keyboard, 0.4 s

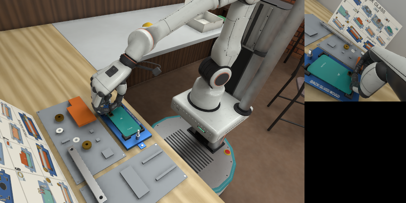R -98 586 570, -6 100 -5, -77 -8 -63, 0, tips 25 55 155, 26 77 157, 9 62 105, -14 57 94, -30 55 85. Base. Camera 616, 8 67 74, 99 -12 0

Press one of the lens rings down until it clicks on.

> f13 thumb 0 8 -5 index 2 -8 -5 middle 0 0 -3 ring 0 0 -3 little 0 0 -2
